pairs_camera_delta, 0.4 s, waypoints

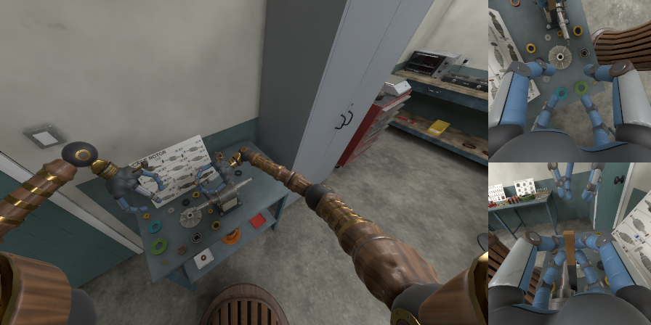R -214 118 796, -78 58 -23, -20 12 97, 25, tips 0 -23 176, 22 2 175, 6 21 175, -20 -1 175. L -398 150 700, 42 62 66, 80 8 -59, 79, tips 0 49 179, 50 0 179, 0 -50 179, -49 0 179. Base. Head 0 46. Camera 895, 0 -69 -72

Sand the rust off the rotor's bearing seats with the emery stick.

R: position x=-22 y=-15 z=+24 rotation rx=-13.4 ry=+6.9 rz=-6.3 grip=-15 thumb thumb_x=+3 thumb_y=+9 thumb_z=-5 index index_x=-15 index_y=-14 index_z=-9 middle middle_x=-17 middle_y=-14 middle_z=-8 ring ring_x=+10 ring_y=+12 ring_z=-6 | L: position x=+0 y=+0 z=+0 grip=+1 thumb thumb_x=+0 thumb_y=+0 thumb_z=+0 index index_x=+0 index_y=+0 index_z=+0 middle middle_x=+0 middle_y=+0 middle_z=+0 ring ring_x=+0 ring_y=+0 ring_z=+0 | base forward=+0 left=+0 turn_left=+0.0 | head pan=-0.1 tilt=+0.2
